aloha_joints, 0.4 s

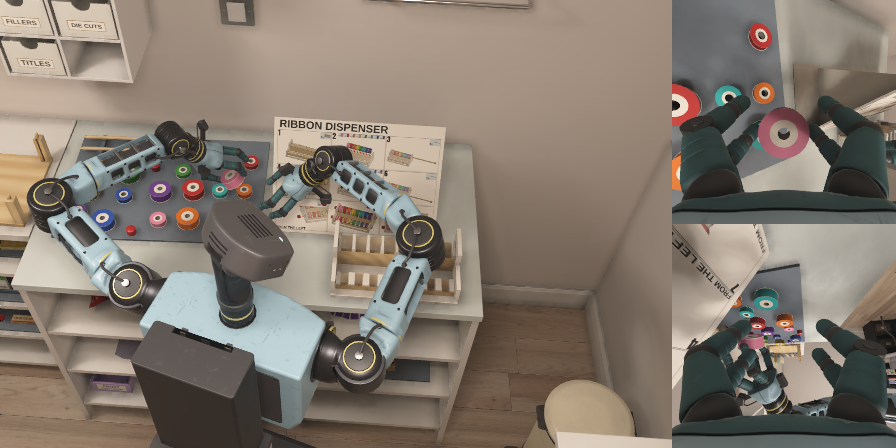R joints 105 13 -102 76 -44 54 42, 487 129 160, -10 66 -75, -99 -14 0, 66, tips 19 -41 131, 19 41 131, -19 41 131, -19 -41 131. L joints 115 72 -112 106 -81 52 -40, 557 274 136, 50 -35 -80, 18 -86 49, 69, tips 19 43 131, 19 -43 131, -19 -35 131, -19 35 132. Torso joints 570. Base. Camera -611 -408 1544, 60 20 -77, 35 -94 2
[2.002, 1.261, -1.963, 1.853, -1.407, 0.904, -0.701, 0.62, 0.019, 0.043, 0.131, 0.019, -0.043, 0.131, -0.019, -0.035, 0.131, -0.019, 0.035, 0.132, 1.828, 0.228, -1.776, 1.333, -0.771, 0.940, 0.736, 0.59, 0.019, -0.041, 0.131, 0.019, 0.041, 0.131, -0.019, 0.041, 0.131, -0.019, -0.041, 0.131, 0.570, 0.000, 0.000, 0.000]

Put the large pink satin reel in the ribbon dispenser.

[1.989, 1.466, -1.890, 2.155, -1.277, 0.743, -0.641, 0.62, 0.019, 0.043, 0.130, 0.019, -0.043, 0.131, -0.019, -0.028, 0.131, -0.019, 0.028, 0.131, 1.827, 0.201, -1.776, 1.326, -0.777, 0.920, 0.754, 0.60, 0.019, -0.042, 0.131, 0.019, 0.041, 0.131, -0.019, 0.041, 0.131, -0.019, -0.041, 0.131, 0.570, 0.000, 0.000, 0.000]
